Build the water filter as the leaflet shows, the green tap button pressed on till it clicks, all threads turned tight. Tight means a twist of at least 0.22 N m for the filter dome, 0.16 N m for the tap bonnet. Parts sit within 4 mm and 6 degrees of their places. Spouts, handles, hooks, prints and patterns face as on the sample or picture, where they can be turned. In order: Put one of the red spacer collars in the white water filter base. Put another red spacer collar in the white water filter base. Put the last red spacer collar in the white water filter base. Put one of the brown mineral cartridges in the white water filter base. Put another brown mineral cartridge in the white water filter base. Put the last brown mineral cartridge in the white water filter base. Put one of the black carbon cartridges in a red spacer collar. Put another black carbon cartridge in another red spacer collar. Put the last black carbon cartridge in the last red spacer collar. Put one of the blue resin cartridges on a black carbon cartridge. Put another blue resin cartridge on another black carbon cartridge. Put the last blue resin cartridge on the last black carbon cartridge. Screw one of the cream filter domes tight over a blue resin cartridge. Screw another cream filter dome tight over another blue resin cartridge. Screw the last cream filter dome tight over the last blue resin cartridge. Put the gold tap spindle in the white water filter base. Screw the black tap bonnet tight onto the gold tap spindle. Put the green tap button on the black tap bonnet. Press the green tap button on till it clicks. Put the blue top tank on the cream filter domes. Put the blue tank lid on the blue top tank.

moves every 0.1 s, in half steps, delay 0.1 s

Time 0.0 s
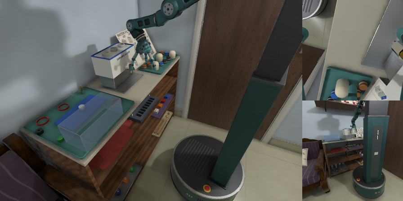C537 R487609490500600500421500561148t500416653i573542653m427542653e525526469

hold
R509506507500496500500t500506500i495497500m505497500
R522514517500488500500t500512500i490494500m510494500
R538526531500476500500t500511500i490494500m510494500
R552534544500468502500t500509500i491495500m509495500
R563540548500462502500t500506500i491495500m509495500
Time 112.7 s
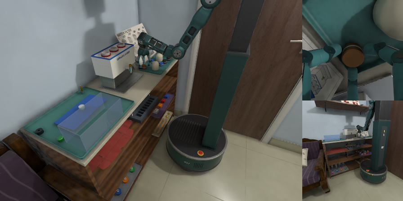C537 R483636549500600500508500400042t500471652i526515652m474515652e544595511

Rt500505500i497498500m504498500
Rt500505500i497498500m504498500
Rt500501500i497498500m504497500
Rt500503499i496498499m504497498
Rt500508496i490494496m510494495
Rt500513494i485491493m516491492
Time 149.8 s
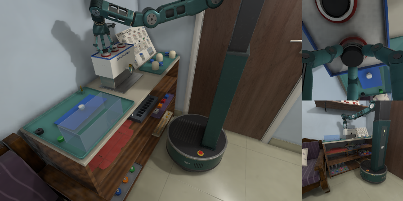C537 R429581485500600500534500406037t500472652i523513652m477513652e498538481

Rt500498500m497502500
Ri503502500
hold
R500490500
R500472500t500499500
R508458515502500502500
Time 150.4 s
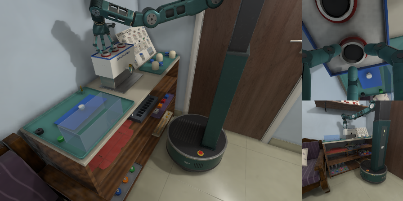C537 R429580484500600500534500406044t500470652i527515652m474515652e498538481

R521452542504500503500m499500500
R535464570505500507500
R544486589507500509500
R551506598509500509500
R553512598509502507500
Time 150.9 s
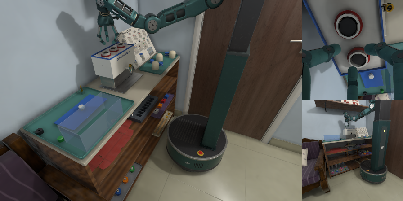C537 R435571497495600504534506406045t500469652i527516652m473515652e500548487

R553516596507506507500
R555516596507508507500
R556518594507510507500
R558518593507512505500
R560520591504514503500
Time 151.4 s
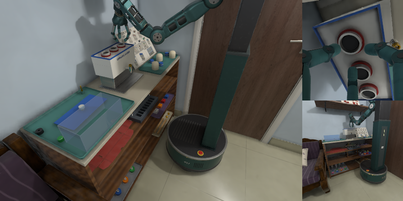C537 R449575523488599511529514405045t500469652i527516652m473515652e509566499

R562520589504516503500
R564524587502520502500
R565528584502522500500
R567534582500526500500
R567538580500528500500
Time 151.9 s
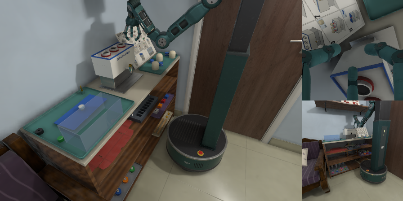C537 R466581546487598516513517402045t500469652i527516652m473515652e518577511

R568540578500530498500
R568540576498530496500
R568540574498532496500
R568542574496532497500
R570542574496534499500
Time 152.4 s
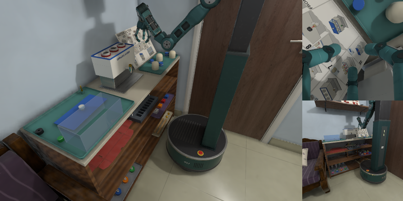C537 R484592566493598516487515402045t500469652i527516652m473515652e529583521

R572540573496536499500
R572538573494538499500
R570536574494538499500
R567534570494538499500
R567532568494538499500
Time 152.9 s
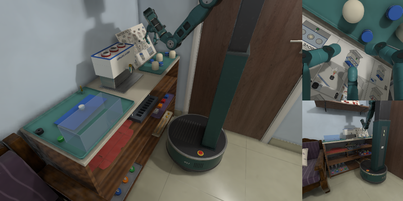C537 R503602586499599512456510411045t500469652i527516652m473515652e538585530

R567530566494538501500
R565530566494536501500
R565530564494536501500
R564530562494538501500
R564532560494538503500
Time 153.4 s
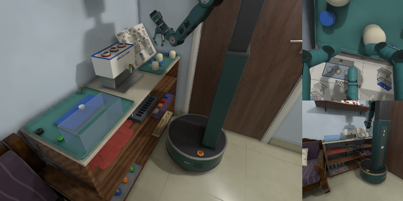C537 R520611603501600506428505430045t500469652i527516652m473515652e544583541

R560532561494536503500
R551534550496530502500
R535530534498522502500
R518522518498512500500
R507510505
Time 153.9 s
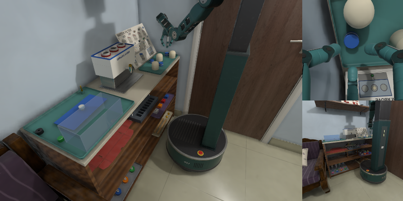C537 R534619616500600500411500454045t500469652i527516652m473515652e550578552

hold
hold
hold
R498520500
R494540499
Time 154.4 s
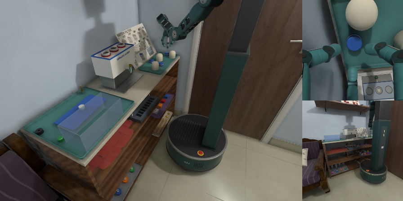C537 R535621617500600500410500456045t500469652i527516652m473515652e550577553

R494558497500498502500
R496562499
R498554498
R500538500
R500520500
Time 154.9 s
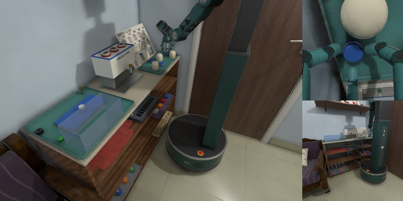C537 R534634617500600500411500455045t500469652i527516652m473515652e550579551

R500508500
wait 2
Rt500502500i498499500m502499500
Rt500504500i496498500m504498500
Rt500504500
Rt500504500i496498500m504498500
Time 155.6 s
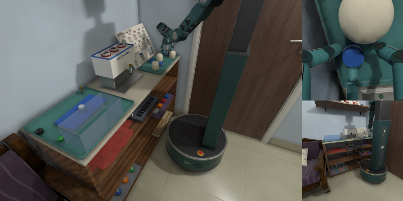C537 R534637617500600500411500455042t500471652i526515652m475515652e550579551

Rt500504500i496498500m504498500
Rt500504500i496498500m504498500
Rt500501499i498499499m502499499
Rt500506497i492495496m508495496
Rt500511495i486492493m514492493
Rt500513495i484491492m516491492
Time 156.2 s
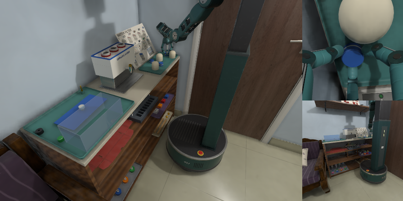C537 R534636617500600500411500455034t500475652i522513652m478512652e550579551

R500496500
R500480500t500511496
R498458496i485491493
R484438484500490498500
R468428470502480498500
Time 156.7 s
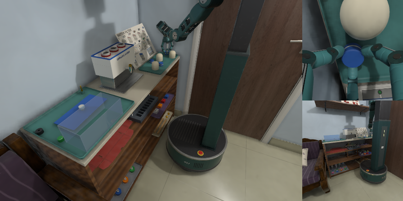C537 R534632617500600500411500455032t500476652i521512652m479512651e550579551

R452434454502470498500
R442448443500464498500
R438460437500460498500
R436464440502460500500
R436462440502460500500
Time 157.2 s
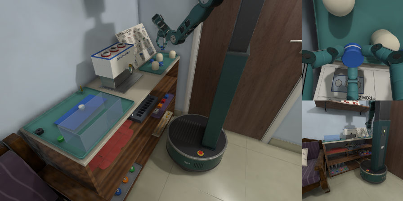C537 R522617605501600502426502433032t500476652i521512652m479512651e545583543

R438462439502460498500
R438460439502460498500
R436460440502460500500
R436460438500460500500
R436462438500460500500
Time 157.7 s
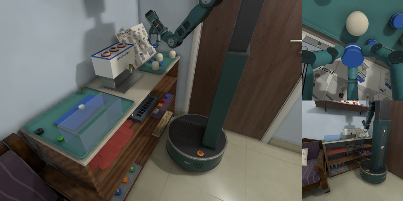C537 R505607589501600505455505411032t500476652i521512652m479512651e539584533

R436462438502462500500
R436462438502462500500
R435462436502460500500
R435462436500460500500
R435458434500460500500
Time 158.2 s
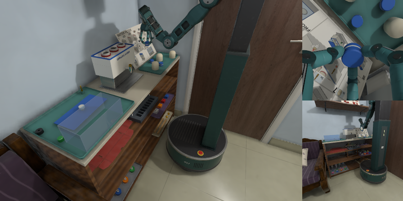C537 R488597572500600507490507401032t500476652i521512652m479512651e530582526

R435454434500460500500
R435452434500460500500
R435448432500460500500
R432446428500460502500
R434450424498462500500
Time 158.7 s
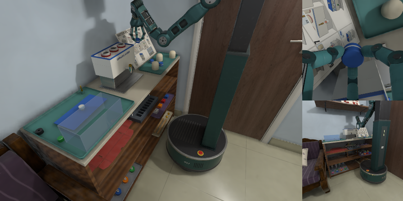C537 R470585555498600507526507404032t500476652i521512652m479512651e520576519

R433456418496464499500
R434464414496464497500
R436478411494466497500
R443490415494470497500
R457504435494480499500
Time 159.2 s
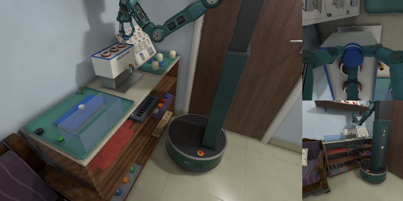C537 R453575533499600503556504417032t500476652i521512652m479512651e509565510

R475514461496488499500
R490512483
hold
hold
hold
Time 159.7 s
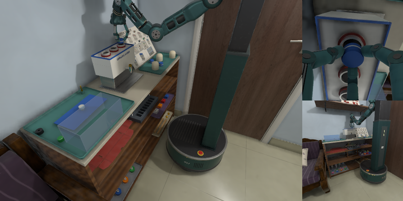C537 R447576523500600501565500424032t500476652i521512652m479512651e507563505

R498504502
R497508504
R499512504
R500512502
R500508500
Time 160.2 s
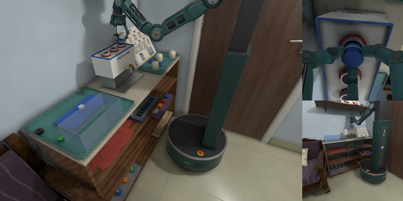C537 R446578524500600500565500424032t500476652i521512652m479512651e507564505

R500504500
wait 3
R500500500t500506498i492495497m507496497
Rt500501500i499500500m501500500
Rt500499500i501500500m499500500
Rt500498500i501501500m499501500
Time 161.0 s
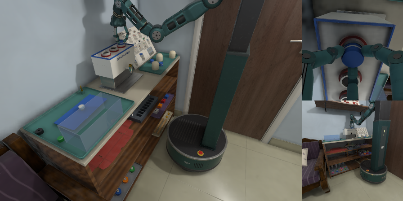C537 R446579524500600500565500424034t500475652i522513652m478513652e508564505

Rt500498500i501501500m498501500
Rt500497500i502501500m498501500
hold
Rt500498500i502501500m498501500
Rt500498500i502501500m498501500
Rm498501500
R500490500
R500472500
R510458513
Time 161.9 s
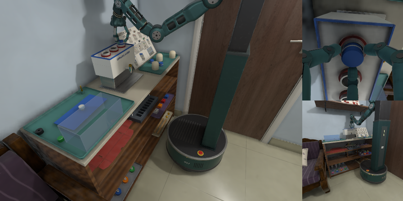C537 R446578524500600500565500424044t500470652i526515652m474515652e507564505

R525454535502500504500
R542474559502502504500
R554508576502506504500
R561538579500512502500
R564554572500516502500
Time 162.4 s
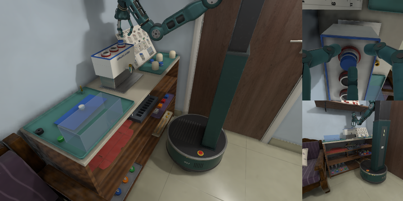C537 R454572534497600502563503422044t500470652i526515652m474515652e509565512

R565562564500518500500
R566566560500520498500
R564568560500520498500
R564570560500520498500
R562572561500520498500
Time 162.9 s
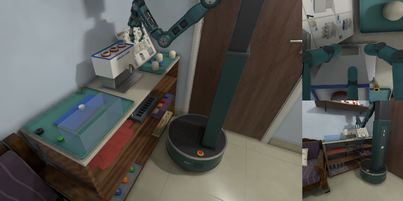C537 R471588552497600502549503413044t500470652i526515652m474515652e523579520

R562572559498520498500
R562572557498520498500
R564570556500520498500
R562570557500520498500
R559568555500520498500
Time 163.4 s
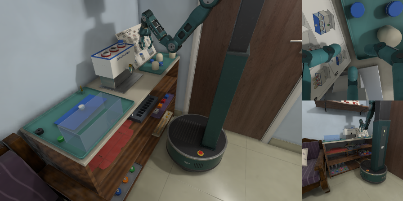C537 R487607567499600501533501406044t500470652i526515652m474515652e539589523

R546560545500516498500
R530548526500510500500
R513532510
R504514503
hold
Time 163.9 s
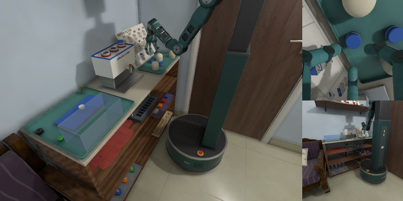C537 R498621577499600500521500402044t500470652i526515652m474515652e548593523

hold
R502518498500500498500
R502540498
R502556498
R502558498
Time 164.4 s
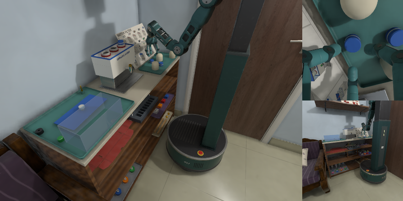C537 R498625577500600500522500402044t500470652i526515652m474515652e549594522

R502552498
R500538500
R500520500
R500508500
hold
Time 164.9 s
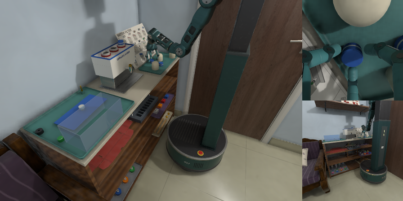C537 R498636576500600500522500402044t500470652i526515652m474515652e552596520

hold
Rt500502500i498499500m502499500
Rt500504500i496498500m504498500
Rt500504500
Rt500504500i496498500m504498500
Rt500504500i496498500m504498500
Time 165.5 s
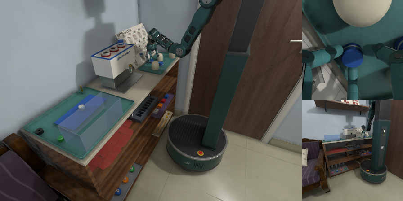C537 R498637576500600500522500402037t500473652i523513652m477513652e552596520

Rt500499500i496498500m499500500
Rt500502499i497498499m503498499
Rt500508497i491495496m510494496
R500496500t500510497i489494495m512493495
R500480500t500509497
R498458498
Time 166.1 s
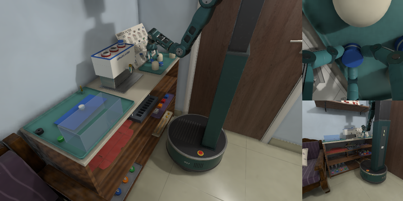C537 R498636576500600500522500402033t500475652i521512652m478512652e552596520

R487432490502498500500i489494495m511493495
R475414477502494500500
R457408461504492499500t500510496i488493494m513492494
R445414449504488499500t500511495i487492493m514491493
R438418441504486501500t500512495i486492493m515491493
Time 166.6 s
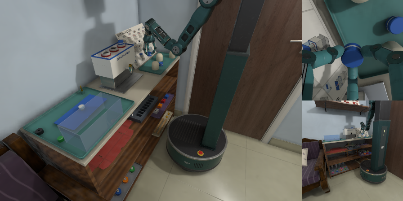C537 R492616570500600502526502403032t500475652i521512652m479512652e546593521

R438420439504486501500i485492493m516491492
R438420439504488501500
R438420441502488500500
R436420444502486500500
R436420444504486501500
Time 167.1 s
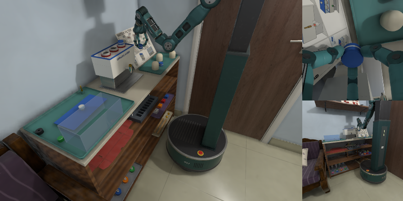C537 R475595555499600506537506407032t500476652i520512652m479512652e530585518

R438420441504486503500
R438422439504488501500
R437426435502488502500
R437430431502488502500
R436442424500490500500
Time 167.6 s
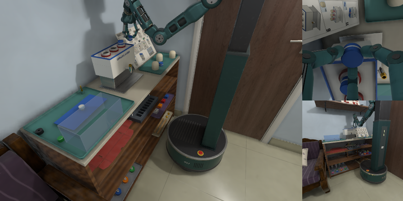C537 R459575539496599509548510413032t500476652i520512652m479512652e513571512

R437454415498494500500
R440476407494498499500
R443498404492502497500
R450522406489504495500
R459536413490506497500
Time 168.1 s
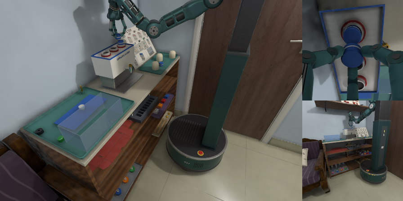C537 R443568516498600506550506414032t500476652i520512652m479512652e503556499

R474540437492506497500
R485534464494504499500
R494520487
R499508496
hold
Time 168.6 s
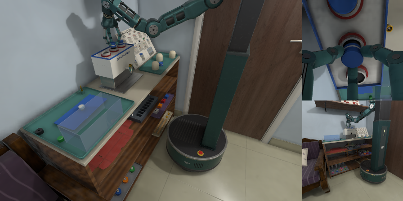C537 R438576504501600500547500412032t500476652i520512652m479512652e501553493

hold
R500504502
R500508502
R500510502
R500510502
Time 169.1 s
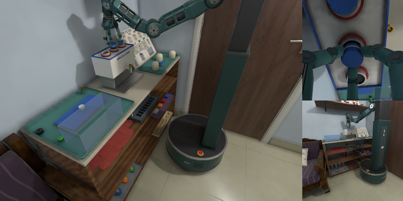C537 R438577504500600500547500412032t500476652i520512652m479512652e502554493

R500508502
R500504500
R500502500m515490492
Rm515490492
Rm515490492
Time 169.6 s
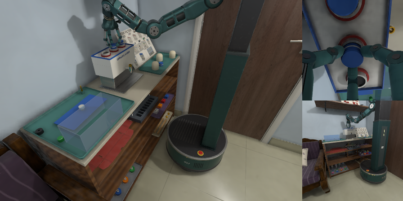C537 R438579504500600500547500412032t500476652i520512652m479512652e502555493

Rm515490492
Rt500509497i489494495m511492495
Rt500503499i496498499m504497499
Rt500499500i501500500m499500500
Rt500499500
Rt500498500i501501500m499501500
Rt500498500i502501500m498501500
Rt500497500i503502500m497502500
hold
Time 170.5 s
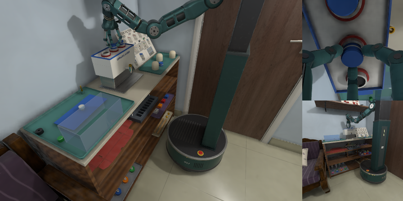C537 R438579504500600500547500412038t500472652i523513652m476514652e502555493

Rt500498500i503501500
hold
R500496500t500499500
R500482500
R502464504
R521454520507498505500
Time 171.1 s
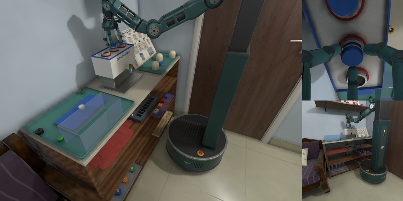C537 R438578504500600500547500412044t500470652i526515652m474515652e502554493

R543456539513494508500
R565482554516494512500
R579508564516494514500
R587526565516498514500
R589532563514500512500
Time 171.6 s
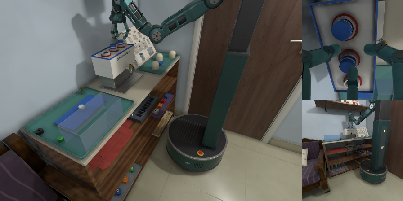C537 R449571515491599510550513415044t500470652i526515652m474515652e508565496

R590534559511506509500
R590536555509508505500
R589538553504512503500
R587542553502516502500
R586546554500520500500
